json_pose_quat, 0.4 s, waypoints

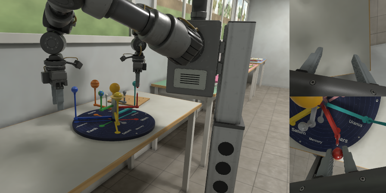R 351 -122 220, 0 0 -100, 29 -96 0, 21. L 473 371 231, 0 0 -100, -77 64 0, 65. Base. Camera -38 995 469, 29 -92 -26, -95 -30 3
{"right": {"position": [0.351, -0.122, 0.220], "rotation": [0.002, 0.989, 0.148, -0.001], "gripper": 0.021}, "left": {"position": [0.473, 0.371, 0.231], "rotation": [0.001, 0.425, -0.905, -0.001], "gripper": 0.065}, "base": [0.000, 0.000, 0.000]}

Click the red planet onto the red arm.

{"right": {"position": [0.352, -0.120, 0.195], "rotation": [0.001, 0.989, 0.148, 0.000], "gripper": 0.010}, "left": {"position": [0.474, 0.371, 0.231]}}
